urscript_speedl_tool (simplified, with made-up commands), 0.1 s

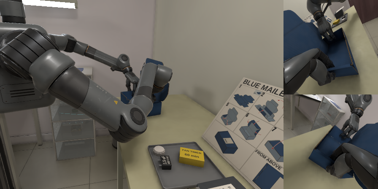R 50 360 840, 2 100 -6, -41 7 91, 5, tips 17 35 123, 24 56 125, 6 57 122, -14 42 56. L -44 350 1039, 2 100 -2, -75 3 66, 15, tips 16 -32 122, 24 -58 125, 6 -67 125, -13 -42 59. Base. Camera 407, 1 32 95, 100 -4 0

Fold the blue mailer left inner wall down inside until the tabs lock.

right: speedl(in_tool([0.000, 0.000, 0.000, 0.00, 0.00, 0.00]), a=5)
right: rq_move(255)
right: set_thumb([0.000, 0.000, 0.000])
right: set_index([0.000, 0.000, 0.000])
right: set_middle([0.000, 0.000, 0.000])
right: set_ring([0.000, 0.000, 0.000])
left: speedl(in_tool([-0.006, 0.013, -0.007, 0.50, 0.00, -0.14]), a=5)
left: rq_move(254)
left: set_thumb([0.000, 0.000, 0.000])
left: set_index([0.001, 0.014, -0.007])
left: set_middle([0.000, 0.000, 0.000])
left: set_ring([0.000, 0.000, 0.000])
set_base([0.000, 0.000, 0.00])
